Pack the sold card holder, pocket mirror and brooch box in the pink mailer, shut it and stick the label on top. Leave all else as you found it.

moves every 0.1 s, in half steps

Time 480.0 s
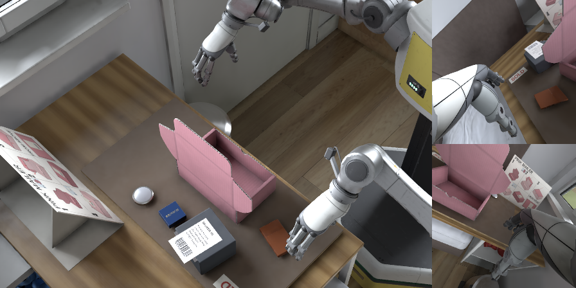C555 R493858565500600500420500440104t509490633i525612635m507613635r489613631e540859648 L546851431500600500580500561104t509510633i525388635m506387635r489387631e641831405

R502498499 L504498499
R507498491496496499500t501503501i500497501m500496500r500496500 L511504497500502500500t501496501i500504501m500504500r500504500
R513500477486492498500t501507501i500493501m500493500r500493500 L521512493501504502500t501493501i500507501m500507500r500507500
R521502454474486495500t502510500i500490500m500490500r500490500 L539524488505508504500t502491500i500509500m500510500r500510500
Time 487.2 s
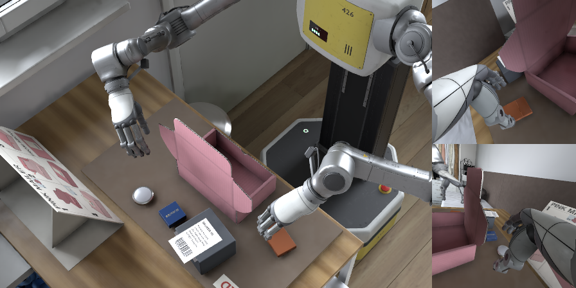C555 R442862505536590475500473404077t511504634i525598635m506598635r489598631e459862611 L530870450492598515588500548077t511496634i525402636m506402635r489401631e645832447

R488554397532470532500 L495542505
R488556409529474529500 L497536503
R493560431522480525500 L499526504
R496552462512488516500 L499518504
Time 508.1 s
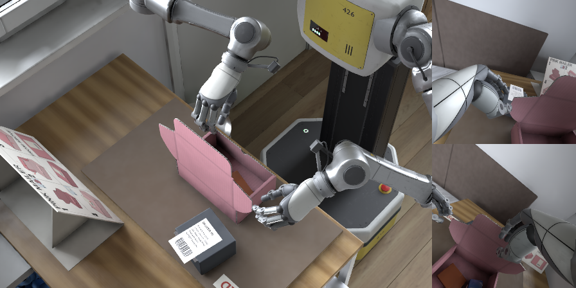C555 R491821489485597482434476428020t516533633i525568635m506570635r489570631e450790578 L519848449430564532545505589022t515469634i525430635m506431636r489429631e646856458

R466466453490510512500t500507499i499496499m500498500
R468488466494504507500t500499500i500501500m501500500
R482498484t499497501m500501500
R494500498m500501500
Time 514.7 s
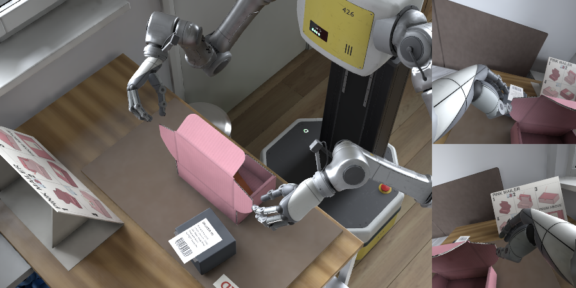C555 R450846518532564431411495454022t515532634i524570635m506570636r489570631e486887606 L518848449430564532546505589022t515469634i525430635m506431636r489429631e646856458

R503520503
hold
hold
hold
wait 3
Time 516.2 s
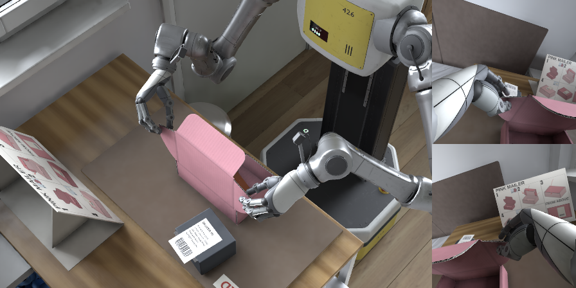C555 R457847508533565431410499456013t516536634i524567635m506565636r489566632e490887599 L510848455431565533544501590012t516463634i525435636m506436636r489433631e635858456

R513498489500504500500t501504500i500496500m500494500r500495500 L489498516t501496500i500505500m500506500r500505500
R507498498500504500500t501504500i500496500m500494500r500494500 L495498509500496500500t501496500i500505500m500506500r500505500
R506498502498506499500t500502500i500496500m500494500r500499500 L500498506498494499500t501496500i500506500m500506500r500502500
R505500504498516499500t500499500i500496500m500494500e505504504 L502498509500484500500t500501500i500506500m500501500r500499500
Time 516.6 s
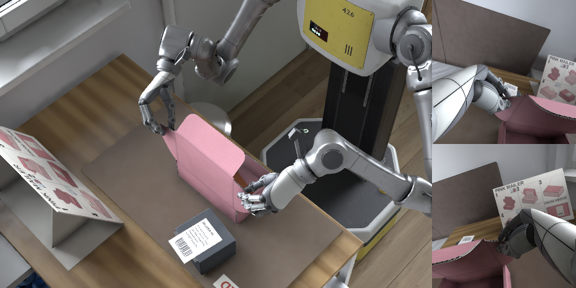C555 R458847507531564430409499460006t517539635i525562635m506559636r489562632e492888598 L509848456430565530541501591004t517460635i525441636m506441636r489437632e632860457

R509500505500528500500i500495500m500498499e502502507 L503500511500472500500t501492497i499504498m500503498r500502499
R515500506500538500500i500495500m500500499e508504500 L503500518500462500500t503475489i497511494m500508495r500504498
R521500508500544500500i500495500m500500499e507502496 L504500522500456500500t505460480i496518490m499513493r500507497
R525500507501544498500t502517494i499493496m500493497r500496498e505500489 L505500526500456500500t506458476i496520489m499515492r500508497
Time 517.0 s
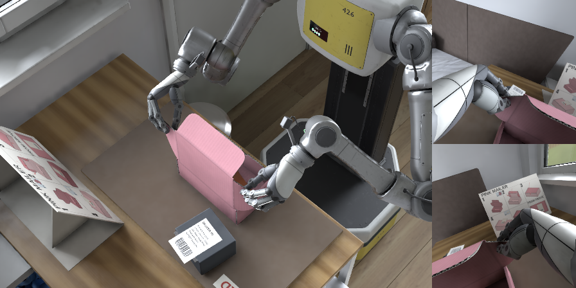C555 R460848508508564424401499489004t516537635i525556635m507559636r489564632e493889598 L510848459424565508512501599000t517457634i524445634m507441636r489436631e623867461

R527500506501540498500t504533485i497486492m499488494r500493497e498494487 L506500529500458500500t505459477r500507498
R529500506500534500500t506544476i496481488m499484492r500491496e504496480 L506500529500464500500t505461477m498515492r500506498
R530500504500526500500t505541478m499484492e513500475 L504500530500472500500t505461477i495521488
R529500500501518498500t505539478r500494498 L498500530500482500500t505461477
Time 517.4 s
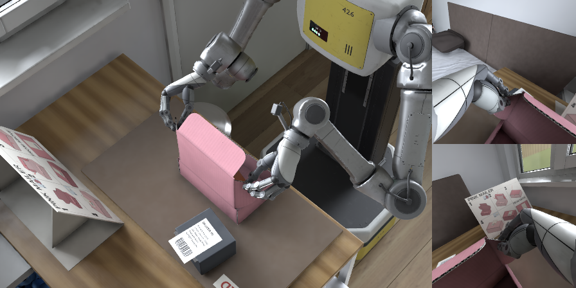C555 R465848509490564424401499512000t517542633i524555634m504557635r489560630e494888595 L511848463424564490487501599000t517456633i525444634m504443635r489440630e609871466

R526500497501512498500t505539478i496480489 L496502530502490501500t505461477i495522488r500503499
R518502497t505539478r500499500 L496502520t505461477i495523487r500501500
Rt504539478r500499500 L497500512501500498500t504461477m502512493r500501500
Rt504539478m503488494 L496500507t504461478m502512494r500501500
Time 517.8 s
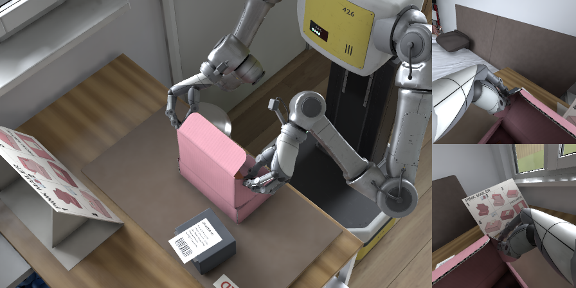C555 R468848509487564424401500516000t517542633i524555634m502554634r488556629e497889592 L511848466424564487484501599000t517456633i525443634m504444635r488442629e605872468

Rt504539478r500499500 Lt504461478r500502500
R505500497t503536480i496482491m503489494 L495500509t503464480i496521489m501511494
R515502492500496500500t501529486i497486494m502491496 L491502518500504500500t502471486i497517493m501509496
R527504485t500522491i498490496m501493497r500501501 L484504529500506500500t500478491i498513495m501507497r500499501e486500504
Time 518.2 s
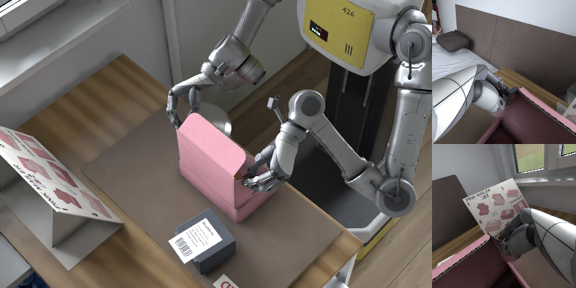C555 R469848509488564424401500516000t517542633i524557635m506555635r488555629e497889591 L511848467424564487484501599000t517456633i529441635m506444635r489444629e604873469

R538508482497494503500t499517493i498491496m499495498 L481508538498508501500t500482493i497512495m500504498e488504505
R542512483494492507500t501517493i499491496r500502501 L483512545494510507500t502483493i494511496e497510510
R545524496486492513500t501514495i499489496m500494497 L496522549486508513500t501485494i496513495
R550534508480492519500t501511496i498486496 L508534552480508519500t501488495
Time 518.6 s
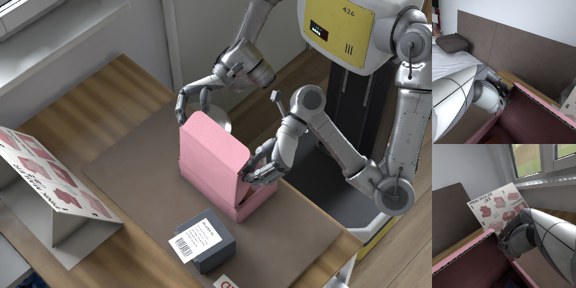C555 R475849510481556419402492518003t518544633i525567637m507562638r488557630e501892596 L512849474420556481483508598005t518455633i526430638m506437637r488443630e605875471

R549538512479490521500t500509497i498485496e531536602 L515540550477510521500t501490496i497518494m500510496
R543542510479490521500t500509496m499490495e524526605 L513542543480512519500t500491497m500510496
R535546508480490519500t500508497i499484495e524518605 L510544536481512517500t500492497i498520495
R533550507480490519500t500508497m499489495e523512602 L509550534481510517500t500492497
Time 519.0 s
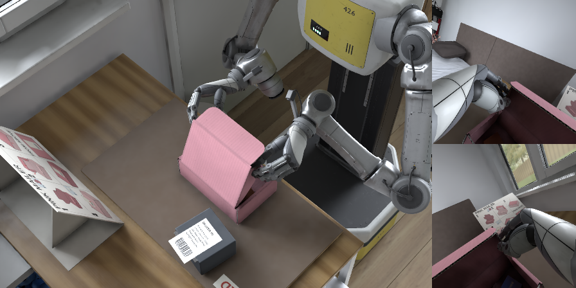C555 R482855516473538412404478520006t517543633i525569638m506562638r488557630e508898617 L517856480412538473480523595008t518455633i525428638m507436638r488443630e619881476

R529554508479490521500t500508497i499484495e519504603 L511554528479510521500t500492497i498520495
R522556510479490523500t500508497e512498597 L512556522477510521500t500492497
R518556511479492523500t500508497e503492584 L512556516478510519500t500491497
R514552510482492520500t500508497 L511550513481508517500t501491497m500509496
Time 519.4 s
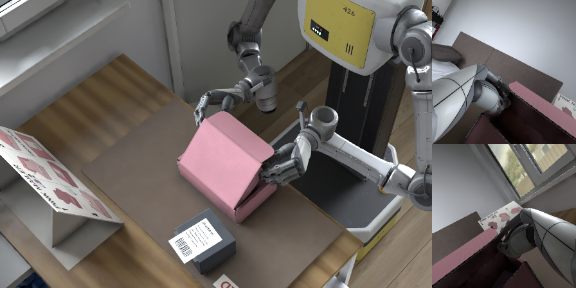C555 R485865520469517407409465524006t517542634i526567637m506560637r488557630e513899637 L521865483407518469477535591007t517458634i525430638m507439637r488443630e632883479

R509542505490492512500t501509497m500492496 L508540509487508509500t501490497i498518495m500507497
R506530502498492506500t501510497i498486496m500493497 L502528507t501489496i498516495e515490492
L498516506498506499500t501488496m499505498r500499501
Rt501508497i498491497m500495498 L495506503t501491497i499511497m500504498r500499500
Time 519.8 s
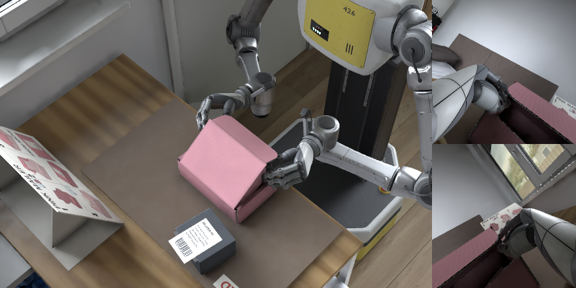C555 R486869521470512405411462524006t517541634i527567637m507560637r488557630e512897643 L523869484405512470476539589007t517458634i525431638m506440637r489442631e636883479

R500496492t500503499i499497499m500498499 L494494500501504496500t500497499i500504499m500501499r500500499
R498486493t500499500i499500500m500501500 L494486498t500501500i500499500m500499500r500500499
R497486497502498499500i500501500r500501500 L496484499501504496500m500499500
R499490502503498497500t500499500m500501500r500502500 L502488501t500502500m500499500r500499501
